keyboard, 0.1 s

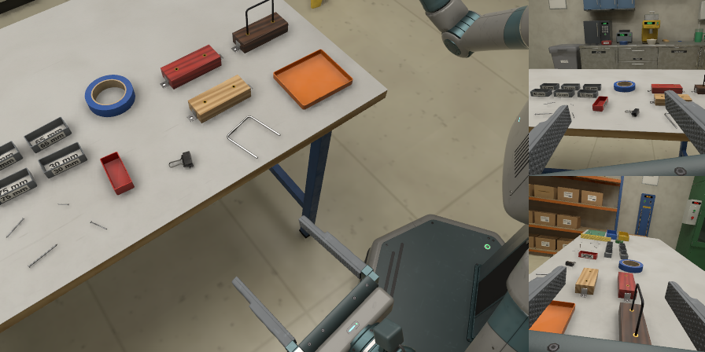R 106 672 985, -82 7 -57, -57 1 82, 128. L 9 631 260, -66 10 74, 73 -13 67, 121. Camera 838, -1 85 53, 100 1 0

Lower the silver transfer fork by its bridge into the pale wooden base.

L> a8 f7 w21 k2 e2 x8
